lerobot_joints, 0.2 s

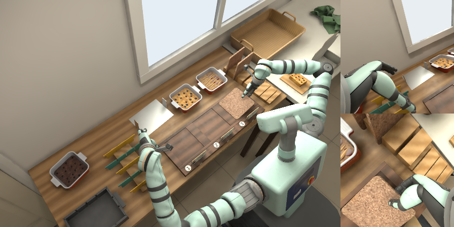R joints 116 90 -81 118 -93 97 -65, 492 -204 55, 2 75 -66, -3 -66 -75, 9, tips 12 26 105, 17 47 106, 3 48 105. L joints 31 99 30 94 136 -89 54, 530 391 233, 16 -45 -88, -98 0 -17, 81, tips 13 10 103, 18 -89 104, 3 -89 105. Torso joints 89. Base. Camera 97 646 1217, 41 -34 -85, -64 -77 0
{"right_j1.pos": 116.4, "right_j2.pos": 90.5, "right_j3.pos": -81.0, "right_j4.pos": 118.1, "right_j5.pos": -93.3, "right_j6.pos": 96.7, "right_j7.pos": -64.7, "right_grip.pos": 11, "right_thumb_x.pos": 11.9, "right_thumb_y.pos": 26.3, "right_thumb_z.pos": 104.7, "right_index_x.pos": 17.0, "right_index_y.pos": 47.4, "right_index_z.pos": 106.0, "right_middle_x.pos": 2.9, "right_middle_y.pos": 48.3, "right_middle_z.pos": 105.1, "left_j1.pos": 31.2, "left_j2.pos": 99.2, "left_j3.pos": 29.6, "left_j4.pos": 94.4, "left_j5.pos": 135.6, "left_j6.pos": -88.5, "left_j7.pos": 54.0, "left_grip.pos": 100, "left_thumb_x.pos": 12.7, "left_thumb_y.pos": 10.3, "left_thumb_z.pos": 103.3, "left_index_x.pos": 17.8, "left_index_y.pos": -89.0, "left_index_z.pos": 104.3, "left_middle_x.pos": 3.4, "left_middle_y.pos": -89.5, "left_middle_z.pos": 105.3, "t1.pos": 89.3, "forward.pos": 0.0, "left.pos": 0.0, "turn_left.pos": 0.0}

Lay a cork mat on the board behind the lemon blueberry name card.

{"right_j1.pos": 119.2, "right_j2.pos": 86.8, "right_j3.pos": -82.9, "right_j4.pos": 118.4, "right_j5.pos": -100.1, "right_j6.pos": 102.9, "right_j7.pos": -63.0, "right_grip.pos": 30, "right_thumb_x.pos": 12.9, "right_thumb_y.pos": 18.3, "right_thumb_z.pos": 103.7, "right_index_x.pos": 17.0, "right_index_y.pos": 60.4, "right_index_z.pos": 105.0, "right_middle_x.pos": 3.0, "right_middle_y.pos": 56.3, "right_middle_z.pos": 105.1, "left_j1.pos": 31.2, "left_j2.pos": 99.2, "left_j3.pos": 29.7, "left_j4.pos": 94.4, "left_j5.pos": 135.6, "left_j6.pos": -88.6, "left_j7.pos": 54.0, "left_grip.pos": 100, "left_thumb_x.pos": 12.7, "left_thumb_y.pos": 10.2, "left_thumb_z.pos": 103.3, "left_index_x.pos": 17.8, "left_index_y.pos": -89.0, "left_index_z.pos": 104.3, "left_middle_x.pos": 3.4, "left_middle_y.pos": -89.4, "left_middle_z.pos": 105.3, "t1.pos": 89.1, "forward.pos": -0.1, "left.pos": 0.1, "turn_left.pos": 0.0}
